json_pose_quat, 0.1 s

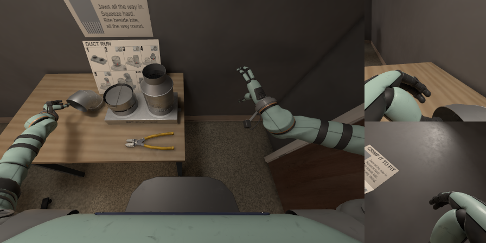R 496 -220 297, 77 28 -58, 54 20 82, 81, tips 13 -21 98, 17 100 98, 3 100 99. L 546 615 124, 82 -22 -53, -26 -96 0, 36, tips 13 -15 104, 18 -64 105, 3 -63 105. Base. Head 0 54. Camera 106 1 680, 51 0 -86, 0 -100 0
{"right": {"position": [0.496, -0.220, 0.297], "rotation": [0.265, 0.510, 0.726, 0.377], "gripper": 0.081, "thumb": [0.013, -0.021, 0.098], "index": [0.017, 0.100, 0.098], "middle": [0.003, 0.100, 0.099]}, "left": {"position": [0.546, 0.615, 0.124], "rotation": [0.065, 0.867, -0.116, 0.480], "gripper": 0.036, "thumb": [0.013, -0.015, 0.104], "index": [0.018, -0.064, 0.105], "middle": [0.003, -0.063, 0.105]}, "base": [0.000, 0.000, 0.000], "head": [0.001, 0.951]}

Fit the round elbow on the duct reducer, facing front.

{"right": {"thumb": [0.013, -0.022, 0.098]}, "left": {"position": [0.560, 0.609, 0.114], "rotation": [0.064, 0.867, -0.116, 0.480]}}
